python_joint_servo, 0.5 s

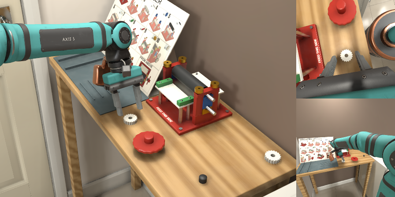R joints -11 -5 113 -22 80 -68, 570 13 41, -4 -37 -93, -99 11 0, 56. Base. Camera -31 -902 837, 49 66 -57, 81 -59 0
arm.servo_j([-0.184, -0.095, 1.972, -0.376, 1.390, -1.186])
arm.gripper.move(0.056)
base.move(0.000, 0.000, 0.000)

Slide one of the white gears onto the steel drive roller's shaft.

arm.servo_j([-0.187, -0.084, 2.014, -0.379, 1.340, -1.164])
